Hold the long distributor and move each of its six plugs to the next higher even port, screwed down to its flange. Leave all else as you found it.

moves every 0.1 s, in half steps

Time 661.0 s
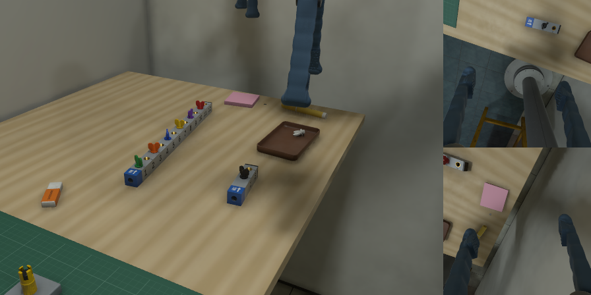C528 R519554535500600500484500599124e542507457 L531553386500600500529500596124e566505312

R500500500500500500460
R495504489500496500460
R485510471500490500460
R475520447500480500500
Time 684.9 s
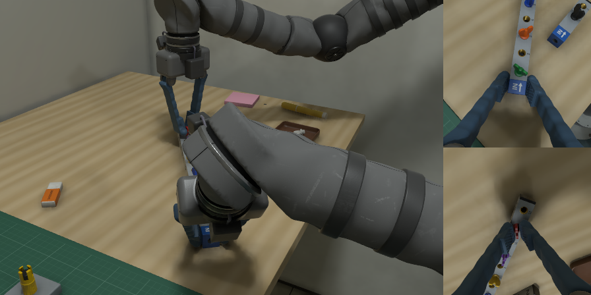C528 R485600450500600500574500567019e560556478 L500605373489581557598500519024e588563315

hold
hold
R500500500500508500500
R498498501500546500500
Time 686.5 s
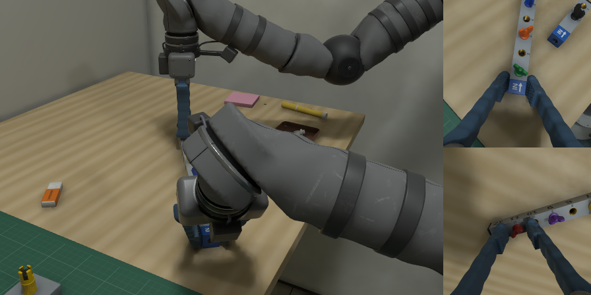C528 R485599450500600500495500400029e563562456 L500605373489581557598500519024e588563315

R502500499500648500500
R500500500502650499500e504496449
R500500500502650499500e501494454
R500500500502650499500e501492458
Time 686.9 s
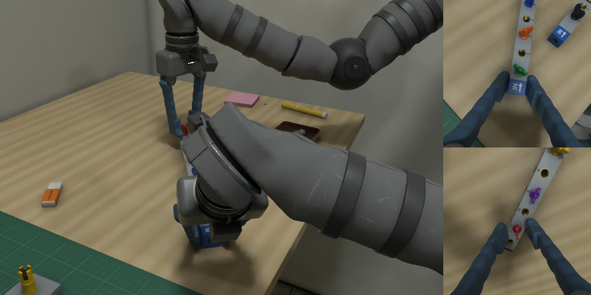C528 R485599450500600500422500437029e563562448 L500605373489581557598500519024e588563315

R500500500502650499500e502492462
R500500500502650499500e500492465
R499500498502650499500e499490469
R500500500500650500500e501490473
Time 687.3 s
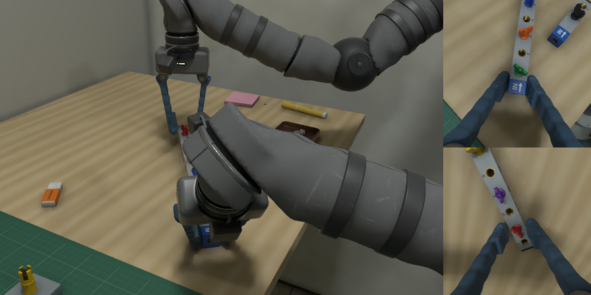C528 R485599450500600500401500516029e564560442 L500605373489581557598500519024e588563315

R500500500500650500500e500492477
R500500500500650500500e500492479
R500500500502650499500e499492482
R499500498502650499500e499492484
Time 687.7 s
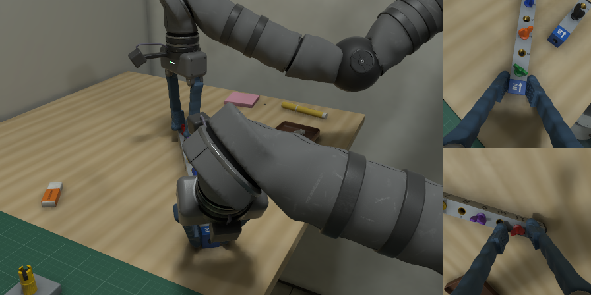C528 R485600450500600500446500584029e564559438 L500605373489581557598500519024e588563315

R498500501500650500500
R500500500500650500500
R500500500500642500500
R500500500500604500500
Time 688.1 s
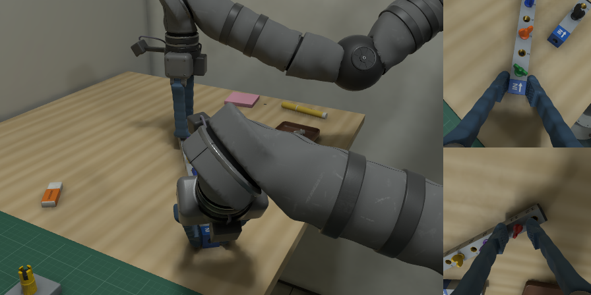C528 R485599450500600500524500597029e563558436 L500605373489581557598500519024e588563315

hold
hold
R500500500500506500471
hold
